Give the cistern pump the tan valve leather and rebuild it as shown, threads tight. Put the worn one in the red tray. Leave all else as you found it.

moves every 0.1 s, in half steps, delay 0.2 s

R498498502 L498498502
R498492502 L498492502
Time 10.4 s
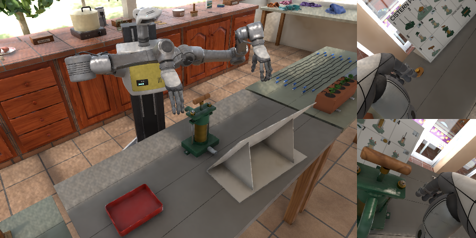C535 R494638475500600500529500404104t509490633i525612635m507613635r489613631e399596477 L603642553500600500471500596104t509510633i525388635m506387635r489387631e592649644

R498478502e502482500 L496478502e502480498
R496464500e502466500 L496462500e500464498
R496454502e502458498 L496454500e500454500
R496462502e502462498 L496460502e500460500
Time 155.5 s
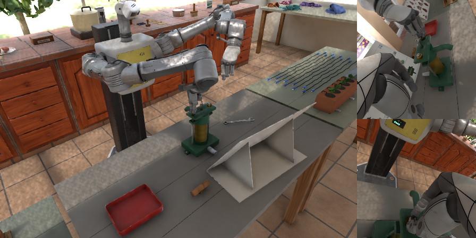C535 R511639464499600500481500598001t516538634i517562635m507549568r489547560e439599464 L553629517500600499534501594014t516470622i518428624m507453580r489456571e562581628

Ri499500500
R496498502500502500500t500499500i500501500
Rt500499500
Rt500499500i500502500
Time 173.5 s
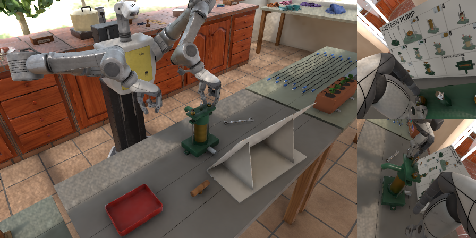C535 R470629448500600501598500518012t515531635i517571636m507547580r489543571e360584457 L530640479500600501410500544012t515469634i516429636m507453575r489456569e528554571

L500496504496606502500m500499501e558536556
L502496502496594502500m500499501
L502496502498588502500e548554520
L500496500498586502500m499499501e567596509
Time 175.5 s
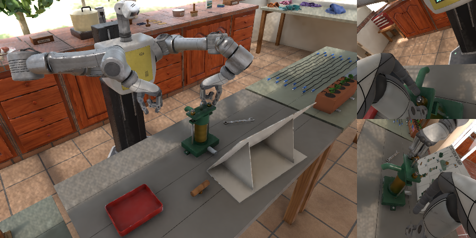C535 R470629448500600500598500518012t515531635i517571636m507547580r489543571e360584457 L530640479500600500599500487011t515469634i516430635m506453580r489457571e546600558

hold
L500498504500502500500t501496500i501504500
Lt500496500i500504500
L498498504500498500500i500504500
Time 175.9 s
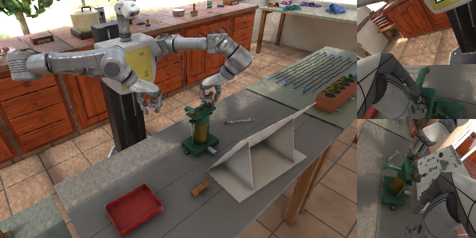C535 R470629448500600500598500518012t515531635i517571636m507547580r489543571e360584457 L530640480500600500599500487007t516466634i517433635m506453580r489457571e546600558

L498498504500490500500t501496500i500504500
L500500504500480500500t500499500i500501500e509494515
L500500504500464500500t500494498i500504498m500500499r500500499
L500498504500448500500t501489496i501509496m501500497r500500497
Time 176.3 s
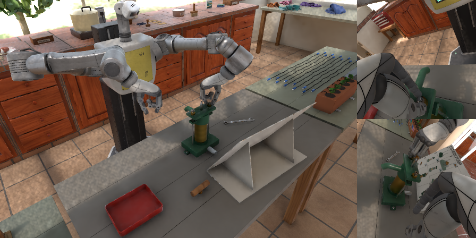C535 R470629448500600501598500518012t515531635i517571636m507547580r489543571e360584457 L530640480500600500599500489003t516464635i517437636m506453580r489457571e546600558

L500498504498426500500t502485495i502513495
L500498504498404500500t501485495i502511496m500500497r500500497e547472593
L500496506498392500500t501486495m500500497r500500497
L500496506498390500500t501486495m500500497r500500497
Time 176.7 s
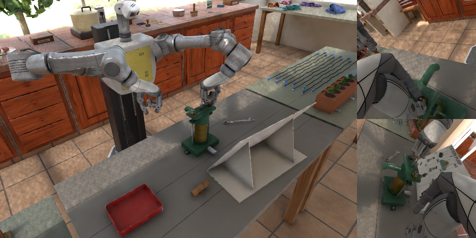C535 R470629448500600501598500518012t515531635i517571636m507547580r489543571e360584457 L530640479501600501597499525001t516462634i517438634m507453578r489457569e553597568

L498498504496394500500t501487496i502512496m500500497r500500497e501426570
L498498502496398500500t501488496m500500497r500499497e480406550
L496498504496404500500t501487496m500500497r500499497
L496498504498408500500t501487496m500500497r500499497e462422507
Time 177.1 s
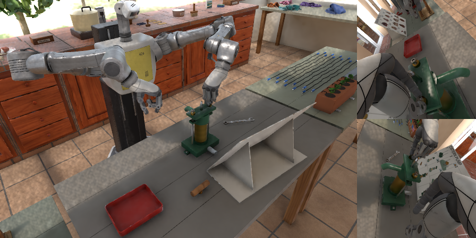C535 R470629448500600501598500518012t515531635i517571636m507547580r489543571e360584457 L531640480501600502553498585000t517462634i518438635m507453574r489457565e558585586

L496498504498404498500t501487496m500500497
L496498502498398498500t501488496m500500497r500499498
L496498502498392498500t501488496m500499497e456468447
L498498502500390498500t501488496r500498499
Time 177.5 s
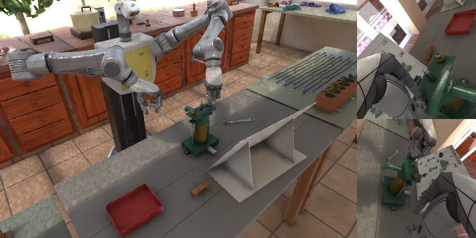C535 R470629448500600501598500518012t515531635i517571636m507547580r489543571e360584457 L531640480500600501487499599000t517461634i518437635m507452571r489455562e551568589

L498498500500390498500t501488496e429470417
L498498500502390496500t501488496
L498498500502390496500t501487496
L498498500502390498500t501487496e419498406
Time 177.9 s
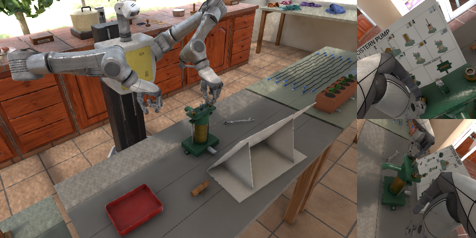C535 R470629448500600500598500518012t515531635i517571636m507547580r489543571e360584457 L531640480498600500422499562001t517462634i518437635m507451568r489454560e540562578

L498498502502390498500t501487496
L498498502502390498500t501487496e417518410
L498500500502390498500t501487496
L498498502504390498500t501486496e425544415
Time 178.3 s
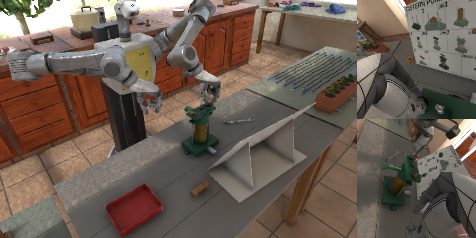C535 R470629448500600500598500518012t515531635i517571636m507547580r489543571e360584457 L531640480499600499401499489001t517462634i518438635m507451568r489453560e525560561

L498500502504410500500t501487496e438544431
L498498500502450500500t501486495
Lt501488496
Lt501488496
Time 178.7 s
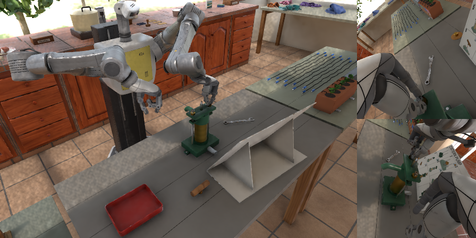C535 R470629448500600500598500518012t515531635i517571636m507547580r489543571e360584457 L530640480499600500434500425001t517461634i518437635m507451568r489453560e511566546

Lt501488496
Lt501493498i501507498
L500500502500498500500t500499500i500501500
Lt500501500i500499500
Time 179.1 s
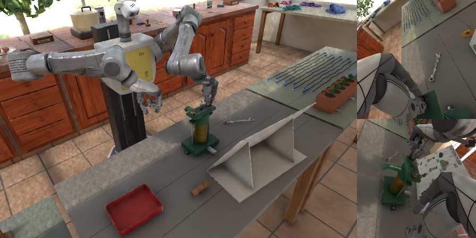C535 R470629448500600500598500518012t515531635i517571636m507547580r489543571e360584457 L530640480500600500439500421001t517461634i518437635m507451568r489453560e509567545

L500498504500500500500
L500498504500524500500t500501500
L500498504498566500500t500501500i500499500
L500496504498600500500t500504500i500496500e531448558
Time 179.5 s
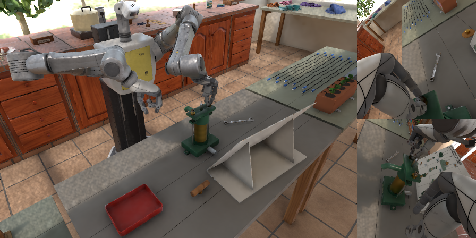C535 R470629448500600501598500518012t515531635i517571636m507547580r489543571e360584457 L530640480500600501439500421003t516463634i518435635m507451568r489453560e509567545

L498496506498616500500
L498496504498618500500m500500501r500501501
L500498504498618500500t500502500i499499500m500501506r500502505e573476585
L502500504498618500500t500502500r500501506
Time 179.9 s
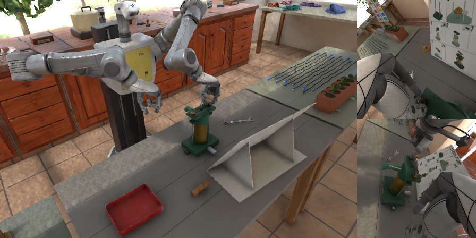C535 R470629448500600501598500518012t515531635i517571636m507547580r489543571e360584457 L530640480500600501402500480009t516466634i518431635m507451568r489453560e515558555

L500500504498618502500m500501505r500501506
L500498504498618502500m500502505r500501506e589524587
L500498506498618502500i499500500
L500498506498612502500m500501504r500501503
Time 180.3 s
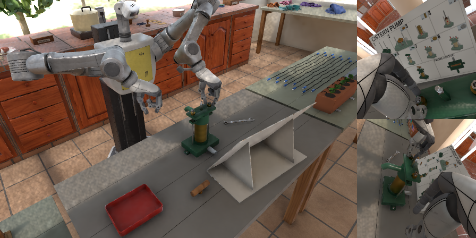C535 R470629448500600501598500518012t515531635i517571636m507547580r489543571e360584457 L530640479501600501419500559010t516468634i517431635m507453574r489455567e532556573

L502498504498602502500e552538550
L502498502498594504500
L502496500496590504500m499499501e554568518
L500498502496590502500m499499501e571612505
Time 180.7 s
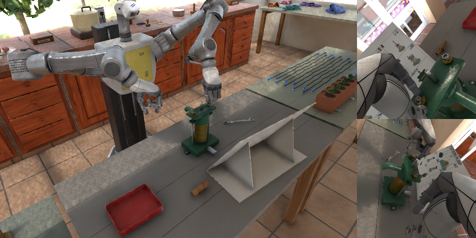C535 R470629448500600500598500518012t515531635i517571636m507547580r489543571e360584457 L530640480502600501483499599009t515468634i516431635m507455578r489456571e545562587

L504500504498594502500e569646485
L504500504502602502500m500499501e545646454
L502500504502612504500m500499501
L498498504502618504500
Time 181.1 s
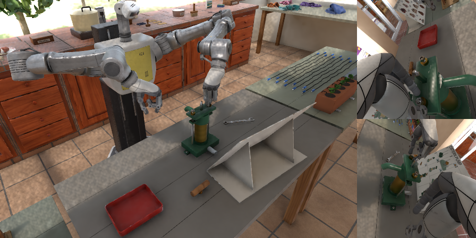C535 R470629448500600500598500518012t515531635i517571636m507547580r489543571e360584457 L530640479502600500547500588010t515468634i516430635m506454579r489457571e557580588

L498498502502620502500e455554385
L496500502502620502500
L496500502502604502500e423508384
L496500504504562502500
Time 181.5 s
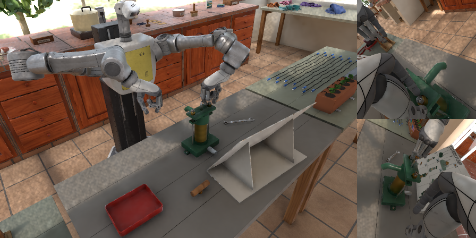C535 R470629448500600500598500518012t515531635i517571636m507547580r489543571e360584457 L531639480501600499597499525010t515468634i516430635m507453580r489457571e556599572

L498496506504524500500
hold
hold
hold
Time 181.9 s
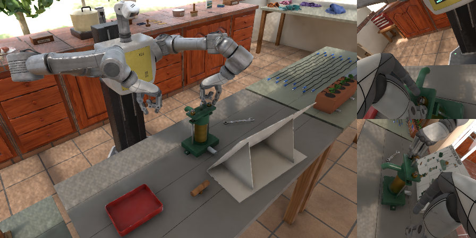C535 R470629448500600501598500518012t515531635i517571636m507547580r489543571e360584457 L530640480499600500599501486010t515468634i516430635m507453580r489457571e546599558

hold
L498500500
hold
hold
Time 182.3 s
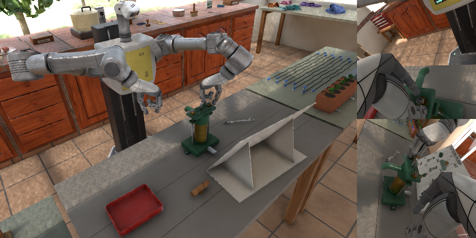C535 R470629448500600501598500518012t515531635i517571636m507547580r489543571e360584457 L530640480500600500599500486010t515468634i516430635m507453580r489457571e545599557

L500500504
hold
Li500501500
L500498504498498500500t500497500i500504500
Lt501496500i501505500
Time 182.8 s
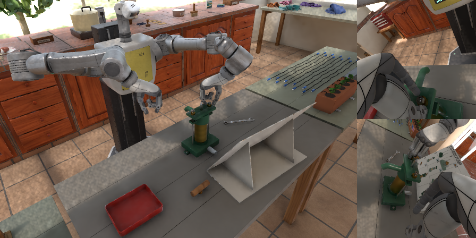C535 R470629448500600500598500518012t515531635i517571636m507547580r489543571e360584457 L530640479500600500599500486010t515468634i516430635m507453580r489457571e545600557

Li501505500
L498498504500502500500t501497500i501505500
Lt500497500i500505500
Lt501497501i499500500
